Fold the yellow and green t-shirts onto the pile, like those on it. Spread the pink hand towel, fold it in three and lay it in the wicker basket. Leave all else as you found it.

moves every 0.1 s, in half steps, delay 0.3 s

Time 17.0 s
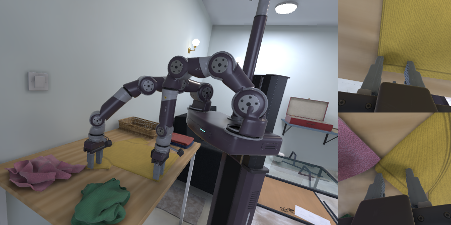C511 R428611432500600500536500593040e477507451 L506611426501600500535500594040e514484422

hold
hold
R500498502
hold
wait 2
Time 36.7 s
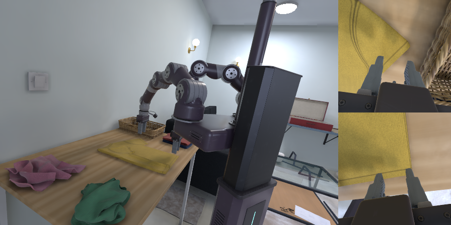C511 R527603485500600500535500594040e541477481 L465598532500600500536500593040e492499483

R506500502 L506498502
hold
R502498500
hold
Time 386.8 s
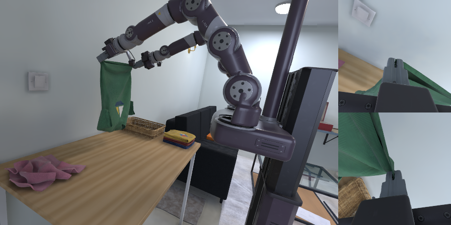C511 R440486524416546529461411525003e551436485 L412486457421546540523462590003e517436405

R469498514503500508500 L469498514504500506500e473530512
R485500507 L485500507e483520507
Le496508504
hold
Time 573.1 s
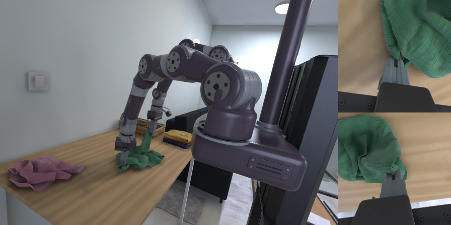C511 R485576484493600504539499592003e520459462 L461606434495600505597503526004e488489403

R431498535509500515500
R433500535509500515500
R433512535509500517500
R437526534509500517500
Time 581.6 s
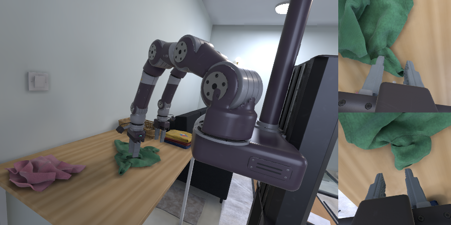C511 R500593494500600500423500564038e523472475 L472593436498600503557504418038e495476405

L512500501498532500500
L508498501500520500500
hold
L500498498
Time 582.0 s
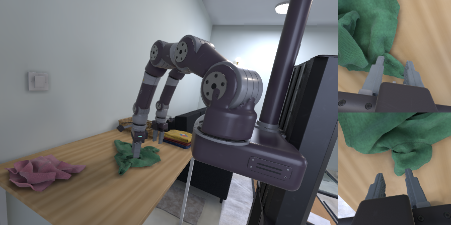C511 R498595493500600500420501560038e521474474 L474594437498600503535503406038e496476406

L500500498500500500500
hold
R502498498500496500494
R503502492500484500500 L502502498
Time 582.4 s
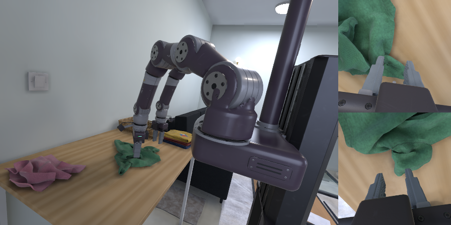C511 R498595493500600500420500561038e521474474 L475594437498600503529503404038e497476406

R505506484500472500500 L502508500500502500500
R506510478500466500500 L504512502
R505510480502464500500 L504512502
R507510480502464500500 L504512500500502500500
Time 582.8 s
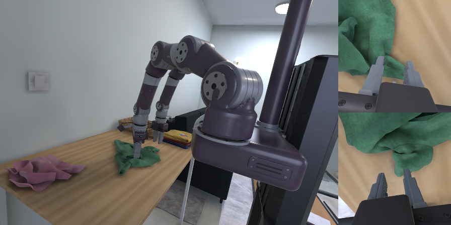C511 R498596492500600500416501555032e521474474 L475594438498600503529503404038e497476406

R507510480500466500500 L502512502
R505510480500466500500 L502512502500502500500
R505510480500464500500 L504512500
R507510480500464500500 L504510500500502500500
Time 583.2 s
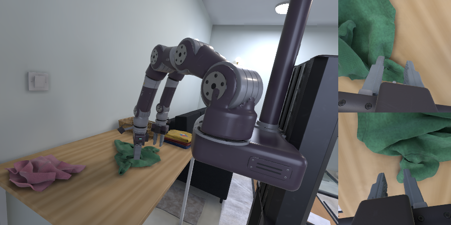C511 R500599488500600500404500528032e520476472 L475598439498600502527503404038e497480407

R508510478500466500500 L504510502
R508510478500466500500 L504512502500502500500
R505510480500464502500 L504512502
R505510480500464500500 L502512502500502500500
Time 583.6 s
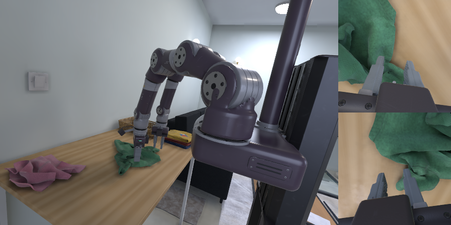C511 R501601485501600500400501506032e519477471 L476600439499600502526502403038e497482408

R505510480500466500500 L502512502
R505508480500466500500 L504512500500502500500
R507510482500468500500 L504512502500502500500
R505524488500478500500 L502524500
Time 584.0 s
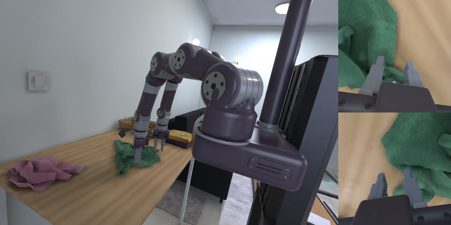C511 R502604481500600500403500478032e517479469 L476603440499600502525502403038e497486409

R502536494 L500536498
R500532498 L500534498
R500520498 L500522498
R500510498 L500510498
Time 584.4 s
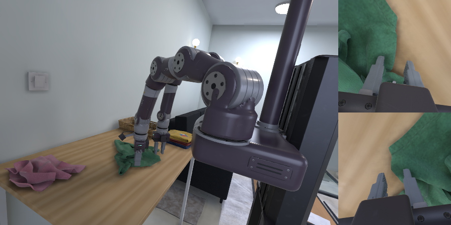C511 R503608478501600500407500462032e517481468 L476607441499600501524501403038e497489410

R502506496 L502506496
R500502498
hold
hold
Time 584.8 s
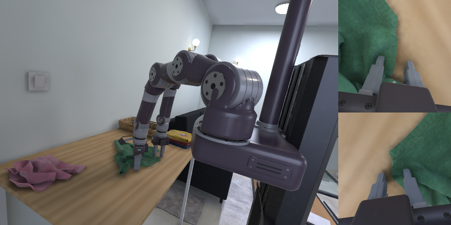C511 R503612478500600500407500462032e516487469 L476612441499600501524502403038e497494410

R502502498502500500495 L500498500500500500495
hold
R502500498500500500495 L500498498500500500495
hold
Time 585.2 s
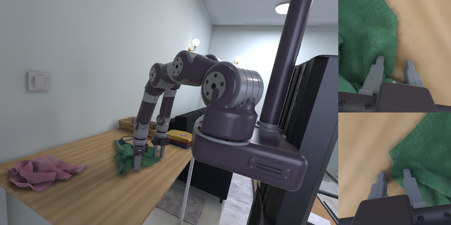C511 R503612478500600500407500462028e516487469 L476612441499600501524502403033e497495410

R502502498500500500495 L500498498500500500495
hold
R502500498500500498495 L502498498500500500495
hold
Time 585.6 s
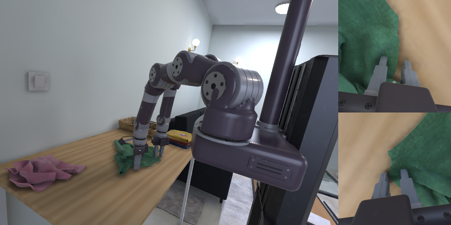C511 R502612478500600500407500462018e516487469 L476612441499600501524502403023e497495410

R502502498500500500496 L500500498500500500495
hold
R502500498500500500497 L500498498500500500496
hold
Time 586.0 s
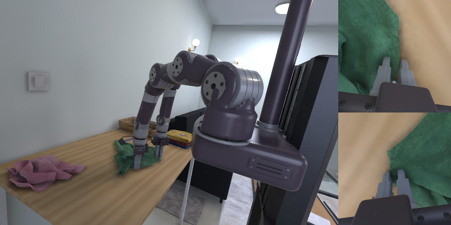C511 R502612478500600500407500462008e516487469 L476612441499600501524501403013e497495410

R502502498500500498497 L502498498500500500497
hold
L502500496500500500497
R502502498502500500504
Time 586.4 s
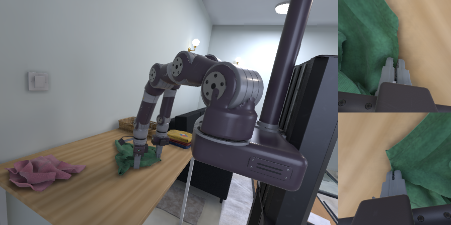C511 R502612478500600499407500462001e516487469 L476612441499600501524501403003e497495410

L500500498
L500500498500500500504
hold
hold
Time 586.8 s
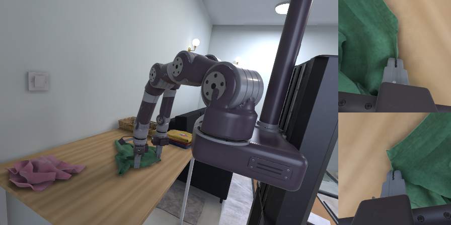C511 R502612478500600500407500462002e516487469 L476612441499600501524501403002e497495410

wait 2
R502476498500510500500 L500470496502490500500
R502452498500518500500 L502444496502480500500
R498440500500524500500 L502436494500474500500
R496444500500528500500 L505448490500470498500
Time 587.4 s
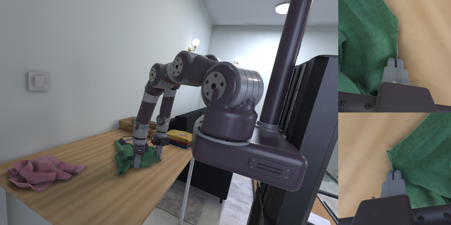C511 R502612478500600500407500462002e516487469 L476612441499600501524501403002e497495410

R492446499500530500500 L505456492500468498500
R492448501500530500500 L503458492500468498500
R492450501498530500500 L503456492500470500500
R494450502498532500500 L505456492500470500500
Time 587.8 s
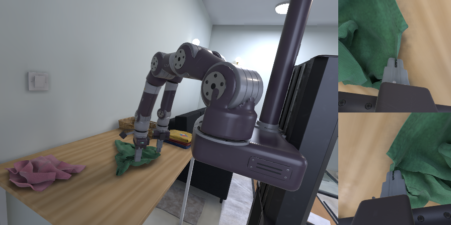C511 R502601479500600500402500480002e518475467 L477600440499600502543502410002e498482408

R494448502500530500500 L505456492500468500500
R494448502500528500500 L505456490500468498500
R492446501500526500500 L503448490500468498500
R494444500500526502500 L503440492500466500500
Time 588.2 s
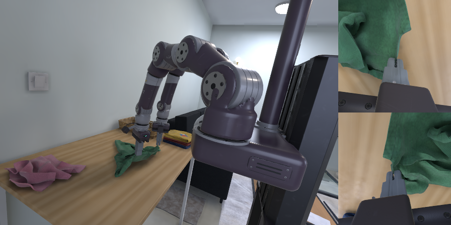C511 R500590480500600500400500503002e520466466 L477592439499600502562502422002e499473407

R494442500502526502500 L502436494502464500500
R496442502502526502500 L505436492502464500500
R496444502502524502500 L505434492502466498500
R496448500500524502500 L503438492500468498500
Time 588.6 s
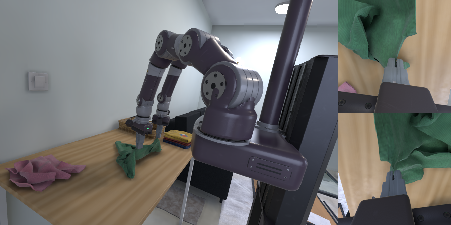C511 R498579480498600500402498522002e524457463 L478581437498600502579503439002e501463403

R498466500 L502462494500480500500
R498486500500506500500 L500486496500492500500
hold
hold
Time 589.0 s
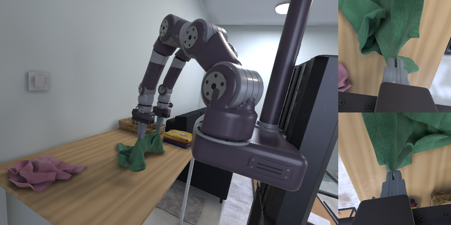C511 R497568481497600502408497538002e528450461 L478568436498600503591503459002e503454399

R502498496
hold
hold
L502498498
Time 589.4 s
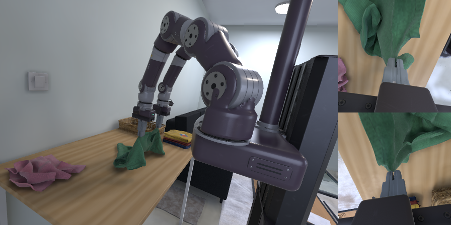C511 R497568481497600502408497539002e528450461 L478567436498600503592503461002e503455399

hold
hold
hold
hold
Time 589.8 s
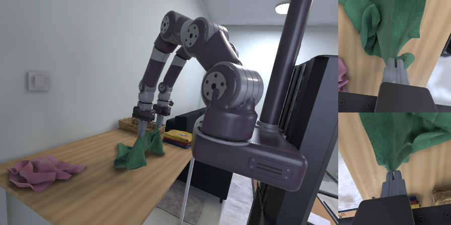C511 R497568481497600502408497539002e528450461 L478567436498600503592503461002e503455399

hold
hold
hold
hold
hold
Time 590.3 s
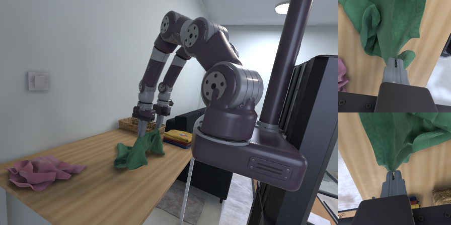C511 R497568481497600502408497539002e528450461 L478567436498600503592503461002e503455399

hold
hold
hold
hold
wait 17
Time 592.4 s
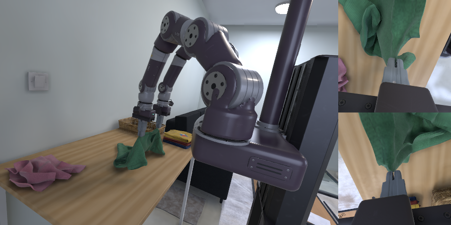C511 R497568481497600502408497539002e528450461 L478567436498600503592503461002e503455399

hold
hold
hold
hold
hold
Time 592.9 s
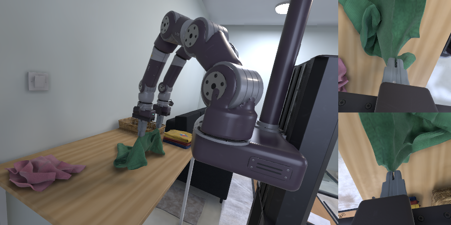C511 R497568481497600502408497539002e528450461 L478567436498600503592503461002e503455399

hold
hold
hold
hold
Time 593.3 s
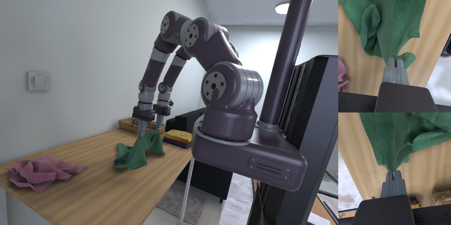C511 R497568481497600502408497539002e528450461 L478567436498600503592503461002e503455399

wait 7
R490472505502500502500 L490472501502500502500
R479444511504500504500 L478444504506500504500
R475430510504500506500 L471430506506500504500
R475432508504500506500 L473432506506500504500
R473432510504500506500 L473432508506498504500
R471432510504500506500 L473434510506498504500
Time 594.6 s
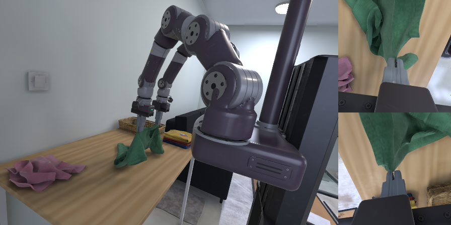C511 R494559483494600504408493539002e531445459 L474559438496600506592506461002e504449395

R473432510504500506500 L473434510506500504500
R473434510504500506500 L473434510506500504500
R471438510505500510500 L471438510510500507500
R469444510507500513500 L469442512511500511500
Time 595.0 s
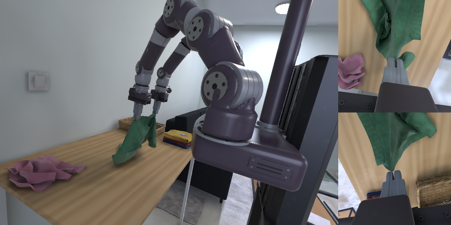C511 R488545486490599506409488539001e535438455 L469545440493599510592510461002e505443391

R465444512509500515500 L467446514513500511500
R465446514509500515500 L465446514513500511500
R467446514509500515500 L465446514513500513500
R465444514509500517500 L467444514513500513500
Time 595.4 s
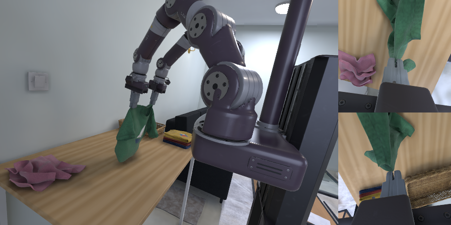C511 R481533488482598511410479538002e539434453 L462533443487598517591519462002e506439387

R465444512509500517500 L467446514513500513500
R467446512509500515500 L467446512513500513500
R467446512509500515500 L467446512513498513500
R465446514509500517500 L465446514515498513500
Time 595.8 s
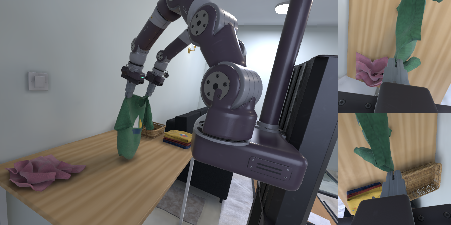C511 R474522491471594517413467537002e541432451 L454522446479594526589530464002e507436383

R461450515511500519500 L461450517515500513500
R457454517513498519500 L457454519515500515500
R453456519513498521500 L453456519517500517500
R451456518511500521500 L451456518517498519500
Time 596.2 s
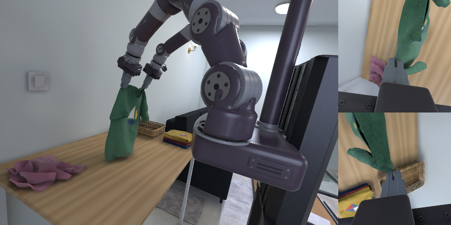C511 R466511495461589523418455534002e543430450 L447511449470589535586541468002e507434381

R453454519511500521500 L453456519517498519500
R453454519511500521500 L453456519515500519500
R453456519511500521500 L453456519515500517500
R453458519511500521500 L452456521517498517500
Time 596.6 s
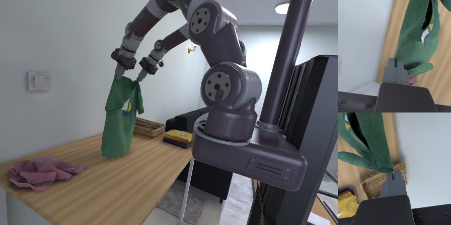C511 R456503499449581529425441529002e542430450 L436503454459580544580554474002e506434380

R451464518511500521500 L450466520515498517500
R449474518509500519500 L448474520513498517500
R446478520509500517500 L446478520511498515500
R450482520509500515500 L450480520511498515500
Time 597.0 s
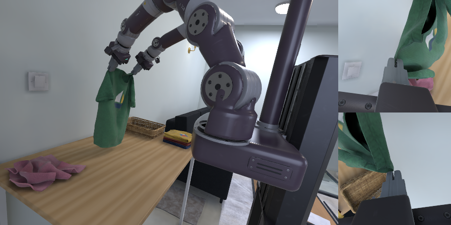C511 R445495504438570535434429525002e539432451 L426495458450570551573566481002e503436381

R469488512505500510500 L469488512
hold
hold
hold
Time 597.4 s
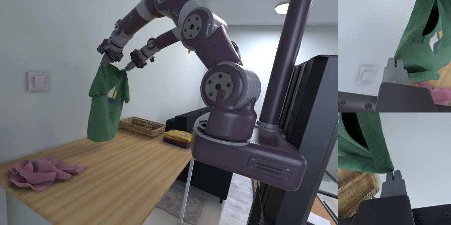C511 R435492508432562538441422521002e534436453 L416491462444562555567573486002e498441383

hold
hold
R500500500 L500500500
hold
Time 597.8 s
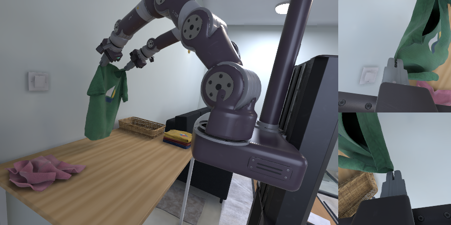C511 R435491508431562538441422521002e534436453 L416491462443562555566573486002e498441383

R502498498 L502498498
hold
hold
hold
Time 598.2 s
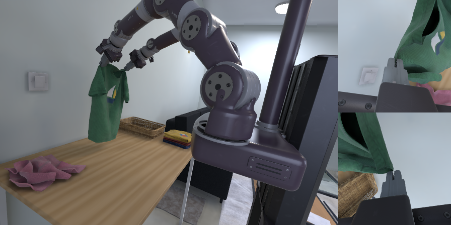C511 R435492508431562538441422521002e534436453 L416491463444562555566573486002e498441384

hold
hold
hold
hold
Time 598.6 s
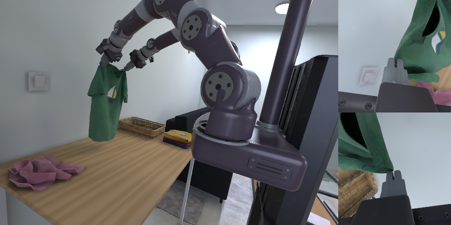C511 R435492508431562538441422521002e534436453 L416491463444562555567573486002e498441384

hold
hold
hold
hold
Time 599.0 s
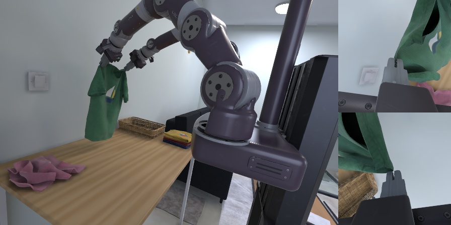C511 R435492508431562538441422521002e534436453 L416491463444562555566573486002e498441384

hold
hold
hold
hold
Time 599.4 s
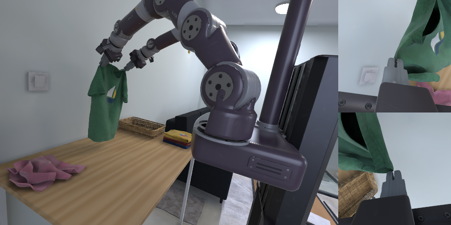C511 R435492508431562538441422521002e534436453 L416491463444562555567573486002e498441384

hold
hold
hold
hold
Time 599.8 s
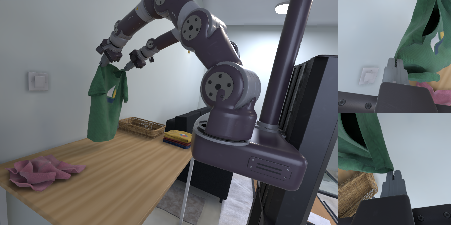C511 R435492508431562538441422521002e534436453 L416491463444562555566573486002e498441384

hold
hold
hold
hold
